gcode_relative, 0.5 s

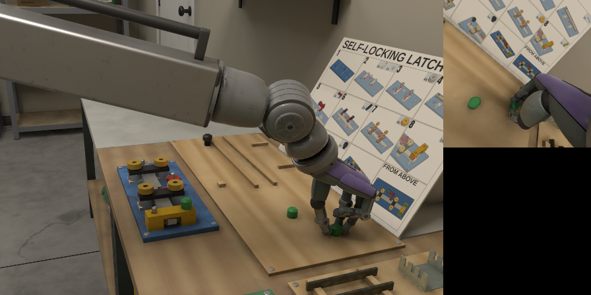R 626 669 16, 0 0 -100, 44 90 0, 13, tips 15 33 122, 24 61 122, 7 62 123, -9 31 78, -18 32 70. Base. Camera 919 89 376, -64 68 -35, 72 69 3

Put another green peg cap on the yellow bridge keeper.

G91 G1 X0.5 Y-0.1 Z-0.2 A0.0 B0.0 C0.0 S0.0
M100 (thumb) 0.9 8.9 -4.1
M100 (index) -0.8 -1.6 -0.6
M100 (middle) -0.6 -2.7 -2.1
M100 (ring) 0.0 -0.8 -3.4
M100 (little) 0.7 -1.3 -4.6
